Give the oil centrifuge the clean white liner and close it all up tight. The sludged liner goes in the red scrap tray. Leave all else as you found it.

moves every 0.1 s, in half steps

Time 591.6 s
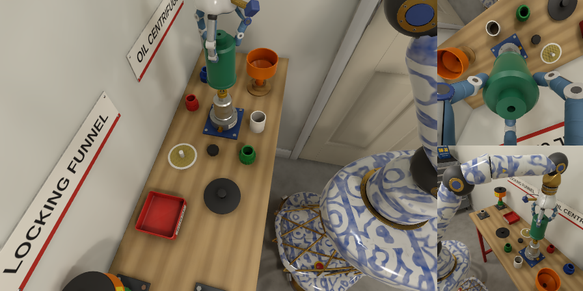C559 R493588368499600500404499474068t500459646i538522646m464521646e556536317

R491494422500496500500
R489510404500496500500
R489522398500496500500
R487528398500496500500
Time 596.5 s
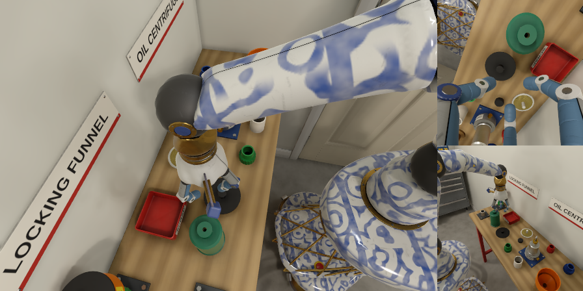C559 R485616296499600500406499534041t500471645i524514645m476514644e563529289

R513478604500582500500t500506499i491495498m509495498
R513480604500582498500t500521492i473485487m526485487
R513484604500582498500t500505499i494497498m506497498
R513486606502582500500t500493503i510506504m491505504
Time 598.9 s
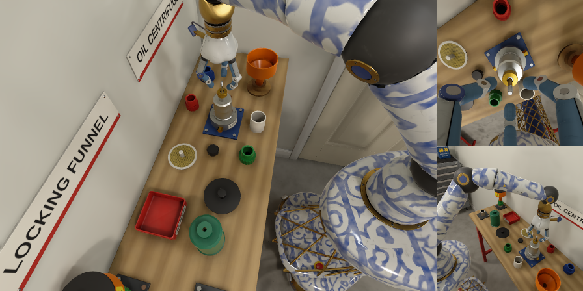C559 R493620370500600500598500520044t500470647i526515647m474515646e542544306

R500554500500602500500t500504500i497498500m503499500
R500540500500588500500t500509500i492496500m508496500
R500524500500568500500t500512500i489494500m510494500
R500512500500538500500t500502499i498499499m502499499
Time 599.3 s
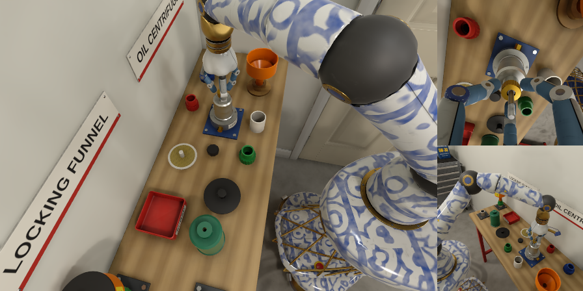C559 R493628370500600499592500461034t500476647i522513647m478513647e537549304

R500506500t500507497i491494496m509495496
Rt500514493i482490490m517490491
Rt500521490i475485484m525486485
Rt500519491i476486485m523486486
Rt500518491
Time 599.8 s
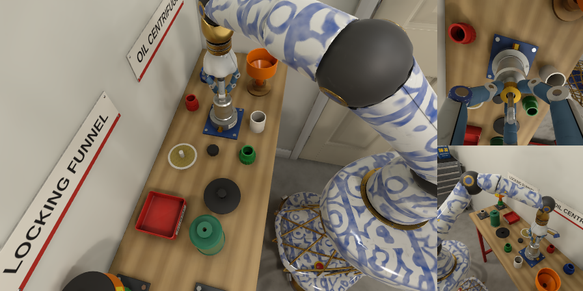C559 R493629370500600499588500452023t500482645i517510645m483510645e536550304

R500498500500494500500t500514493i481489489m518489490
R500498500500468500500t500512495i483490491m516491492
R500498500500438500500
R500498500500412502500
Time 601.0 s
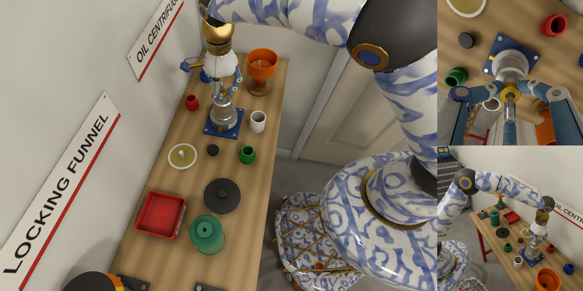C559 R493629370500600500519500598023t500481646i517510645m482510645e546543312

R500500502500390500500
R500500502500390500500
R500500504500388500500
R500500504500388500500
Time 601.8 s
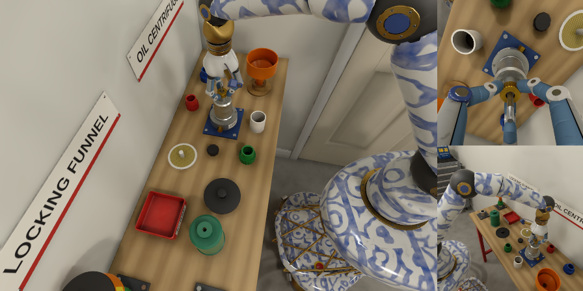C559 R493629370500600500400500510023t500481646i517509646m483510645e552540320

R500500502500388500500
R500500502500388500500
R500500502500388500500
R500500502500390500500
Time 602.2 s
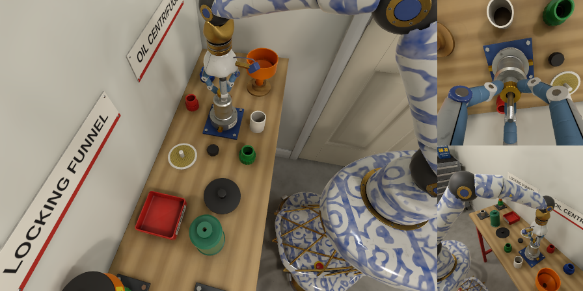C559 R493629370499600500426500432023t500481646i517509646m483510645e555540324

R500500502500390500500
R500502502500388500500
R500502502500394500500t500513494i483491491m516491492
R500500502500422500500t500504498i495497498m505497498
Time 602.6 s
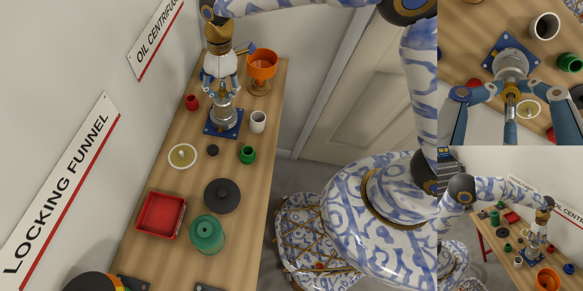C559 R493629370499600500499500400023t500481646i517510646m483510645e558540328

R500502502500452500500t500499500i501500500m499500500
R500502500500476500500t500498500
R500502500500502500500t500498500i502500500m499501500
R500502500500548500500t500497500i502500500m499501500
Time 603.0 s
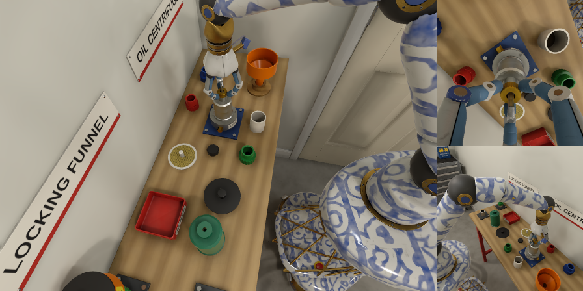C559 R493629370499600500519500402028t500479646i519511646m481511646e559540329

R500500500498590500500t500494500i505502500m496503500e484498480
R500500500498610500500t500494500i505503500m494503500
R500498500500612500500
R500500500500612500500t500497501m498501501
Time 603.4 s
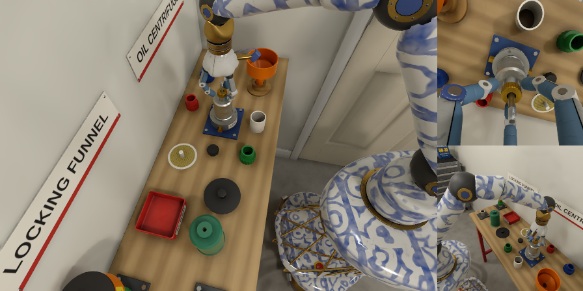C559 R493629370499600500448499415039t500473646i524513646m476514646e556540325

R500500498500610500500
R500500498500610498500
R500498500500612500500
R500498500500612500500
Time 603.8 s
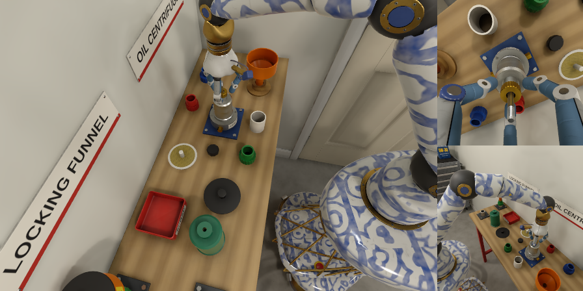C559 R493629370499600500402499482041t500471647i525514646m475515647e553540321

R500500500500612500500
R500500500500612500500
R500500500500610500500
R500498500500610500500
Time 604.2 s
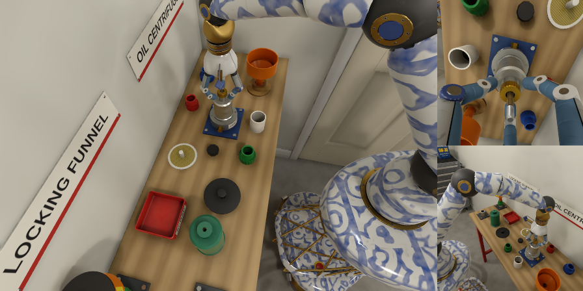C559 R493629370499600500421500561041t500471647i525514646m476514647e550541317

R500498500500612500500
R500500500500612500500
R500500500500612500500
R500500500500610500500
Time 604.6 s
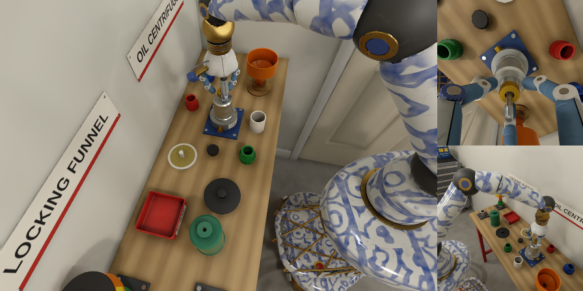C559 R493629370500600500492500600041t500471647i525514646m476514647e547542314

R500500500500610500500
R500500500500610500500
R500498500500612500500
R500498498500612500500
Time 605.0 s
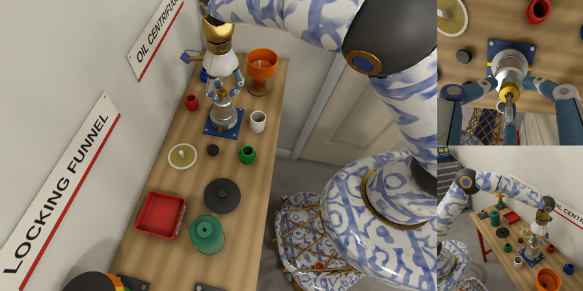C559 R493629370499600500569501573041t500471647i525514646m476514647e543544310

R500500500500612500500
R500500500500610500500e476518478
R500500500500610500500t500504500i498499501m503498500
R498500498500610500500t500509500i493496501m508495500
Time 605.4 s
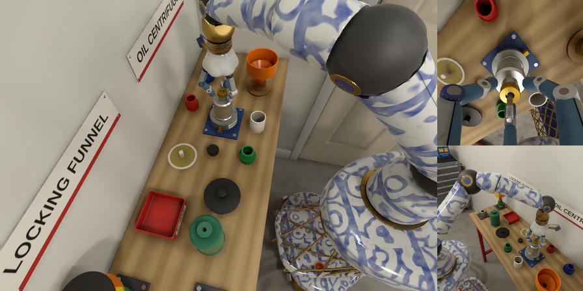C559 R493629370499600500600501498040t500472647i525514646m476514647e539547305

R500500500500602500500t500507500i495497500m505497500
R500500500500560500500t500507497i491495496m509495496
R500500500500520500500t500502500i497499500m501499500
Ri498499499m502498499
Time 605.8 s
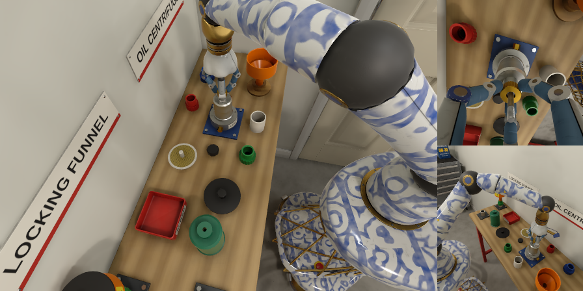C559 R493629370499600500588501452026t500480646i519510646m482511646e536550303

R500498500t500509497i489494495m511493495
R500500500500490500500t500516492i480489488m521487488
R500500500500450500500t500520489i475486485m525485484
R500498500500412500500
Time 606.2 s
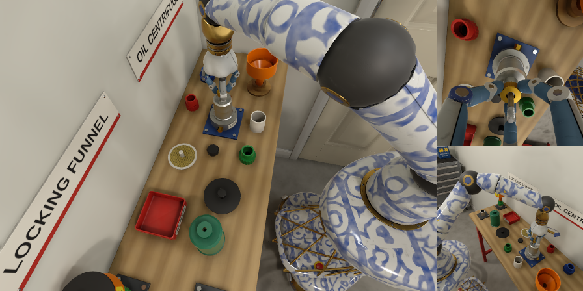C559 R493629370499600500594501466023t500482646i517510645m483510646e537549304

R500498500500394500500i477486486
R500498500500392500500t500518491
R502498500500392500500
R502498502502392500500
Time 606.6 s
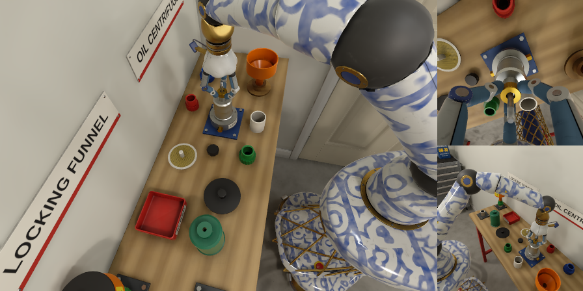C559 R493629370500600499590501544023t500482646i517510645m482510646e541545308

R502498502500392500500
R500498502500392500500
R500498502500392502500i479486487m526488485
R502498502500392502500
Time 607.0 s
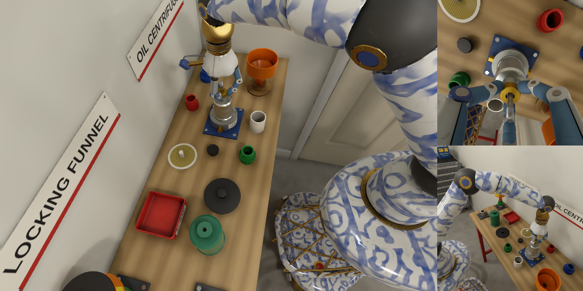C559 R493629370499600500530500595023t500481646i516510645m482509646e545543312

R500498502500392500500
R500498502500392500500
R500500502500392500500
R500500502500392500500
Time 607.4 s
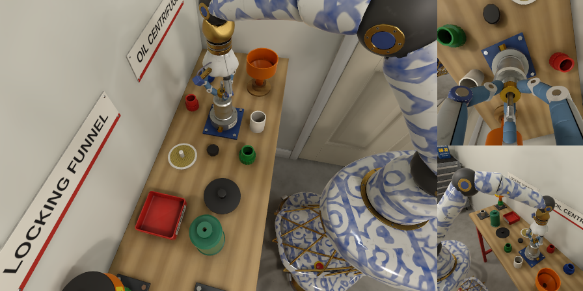C559 R493629370500600500451500587023t500481646i517509646m483509646e549541316

R500500502500392500500
R500500502500392500500
R500500502500392502500
R500500502500392502500
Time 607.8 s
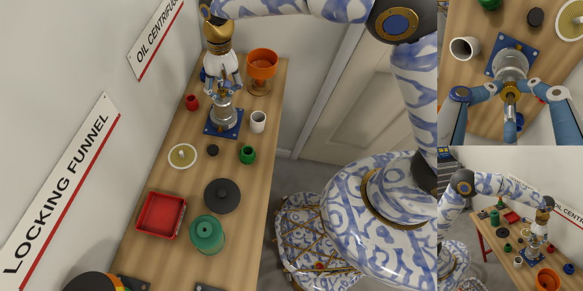C559 R493629370499600500403499525023t500481646i518509646m483510646e552540320

R500500502500392500500
R498500502500392500500e506500512
R500500502500392500500
R500500500500392500500
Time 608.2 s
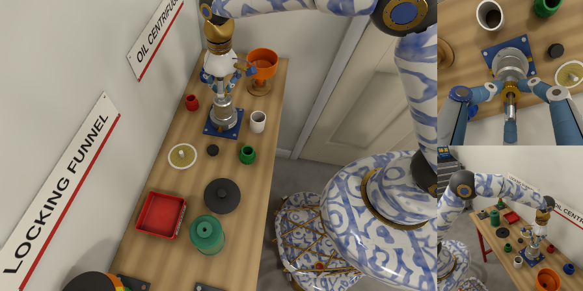C559 R493629370499600500415499447023t500481646i518509646m484510646e554540323

R500500502500392500500
R500500502500392500500
R500500500500392500500t500519490i477486485m524487485
R500500500500398500500t500513494i483490491m517491491
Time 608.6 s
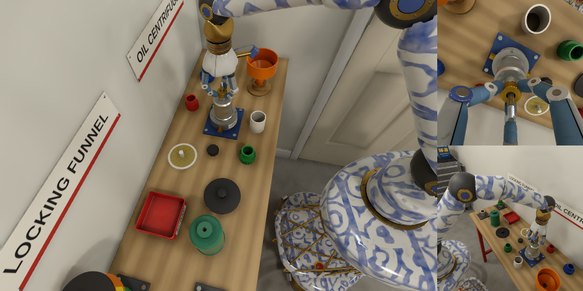C559 R493629370500600500481500402023t500481646i518510646m483510646e557540327

R500500500500424500500t500504498i495497498m505497498
R500500500500452500500t500499500i501500500m500501500
R500502502500476500500t500499500i501500500m500501500
R500502500500500500500t500498500i502500500m500501500
